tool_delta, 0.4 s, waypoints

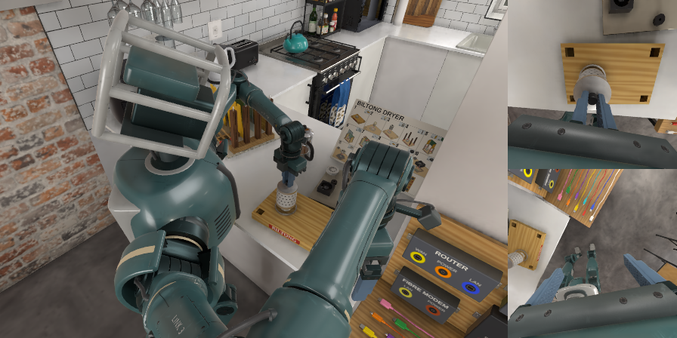R 162 461 296, 0 100 0, 4 0 -100, 110. L 117 730 788, 0 100 1, 64 0 -77, 16. Base. Camera 899, 0 65 76, 100 0 0

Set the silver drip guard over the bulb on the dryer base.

R500500500 L500500512500500500494 B500500500
